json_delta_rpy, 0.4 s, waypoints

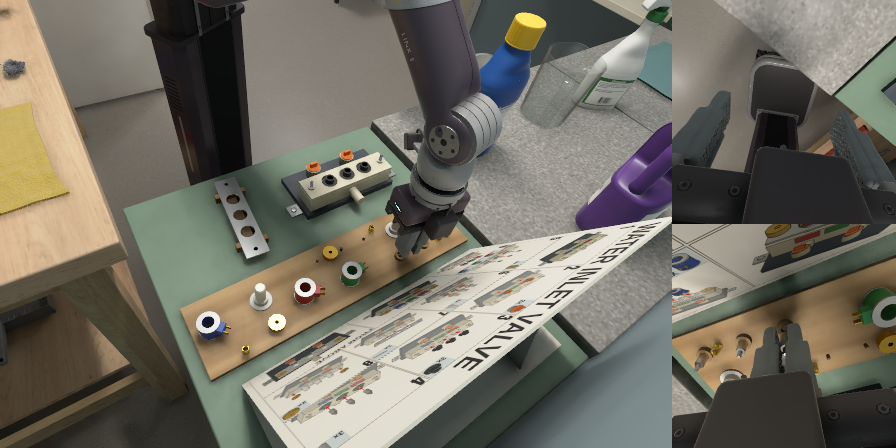R 558 -337 51, 0 0 -100, -62 -79 0, 9. L 411 49 186, 0 0 -100, 0 -100 0, 94. Base. Camera 580 -714 536, -22 57 -79, 87 49 11

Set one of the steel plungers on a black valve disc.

{"right": {"position": {"x": -49.1, "y": 39.9, "z": 47.1}, "rotation": {"roll": 0.1, "pitch": 0.1, "yaw": 0.0}, "grip": 0.00}, "left": {"position": {"x": -0.6, "y": 0.3, "z": 0.2}, "rotation": {"roll": -0.1, "pitch": -0.1, "yaw": 0.0}}}
